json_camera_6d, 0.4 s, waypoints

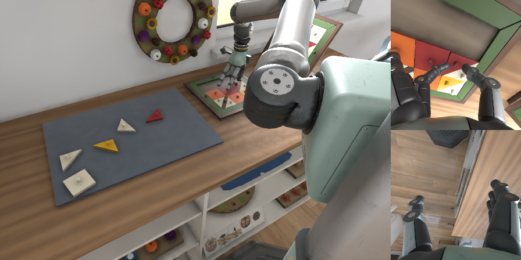R 607 -157 802, -3 75 66, -74 -46 49, 126, tips 0 -75 145, 23 74 147, 0 74 147, -23 74 147. L 188 -231 1165, -1 74 67, 67 -49 56, 23, tips 0 21 145, 23 -101 131, 0 -20 146, -23 -98 133. Base. Camera 646, 3 -74 -67
{"right": {"position": [0.607, -0.157, 0.802], "rotation": [-0.670, 0.476, -0.570, -0.742, -0.455, 0.492], "gripper": 0.126, "thumb": [0.000, -0.075, 0.145], "index": [0.023, 0.074, 0.147], "middle": [0.000, 0.074, 0.147], "ring": [-0.023, 0.074, 0.147]}, "left": {"position": [0.188, -0.231, 1.165], "rotation": [-0.744, -0.454, 0.491, 0.668, -0.489, 0.561], "gripper": 0.023, "thumb": [0.000, 0.021, 0.145], "index": [0.023, -0.101, 0.131], "middle": [0.000, -0.020, 0.146], "ring": [-0.023, -0.098, 0.133]}, "base": [0.000, 0.000, 0.000]}

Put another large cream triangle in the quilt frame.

{"right": {"position": [0.607, -0.157, 0.802], "rotation": [-0.670, 0.476, -0.570, -0.742, -0.459, 0.489], "gripper": 0.126, "thumb": [0.000, -0.075, 0.145], "index": [0.023, 0.074, 0.147], "middle": [0.000, 0.074, 0.147], "ring": [-0.023, 0.074, 0.147]}, "left": {"position": [0.148, -0.231, 1.123], "rotation": [-0.803, -0.407, 0.435, 0.595, -0.530, 0.604], "gripper": 0.023, "thumb": [0.000, 0.021, 0.145], "index": [0.023, -0.103, 0.128], "middle": [0.000, -0.020, 0.146], "ring": [-0.023, -0.104, 0.127]}, "base": [0.000, 0.000, 0.001]}
